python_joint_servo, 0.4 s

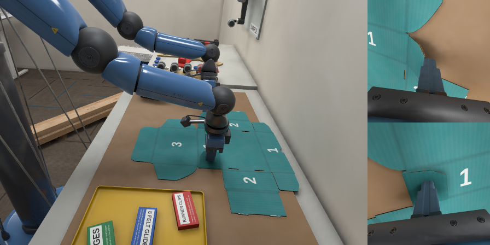R joints -7 39 36 10 -74 4, 625 -114 29, 0 17 -99, 0 99 17, 0. L joints 1 35 46 21 -82 -4, 625 146 57, 1 -35 -93, 0 93 -35, 0. Torso joints 740. Base. Camera 530 -689 512, 1 85 -53, 100 3 5
right.servo_j([-0.114, 0.678, 0.627, 0.174, -1.293, 0.072])
right.gripper.move(0.000)
left.servo_j([0.015, 0.616, 0.796, 0.365, -1.425, -0.074])
left.gripper.move(0.000)
torso.move(0.740)
base.move(0.000, 0.000, 0.000)

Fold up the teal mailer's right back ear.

right.servo_j([-0.115, 0.717, 0.520, 0.184, -1.222, 0.057])
right.gripper.move(0.001)
left.servo_j([-0.056, 0.619, 0.831, 0.374, -1.440, 0.000])
torso.move(0.739)
base.move(0.000, 0.000, -0.001)
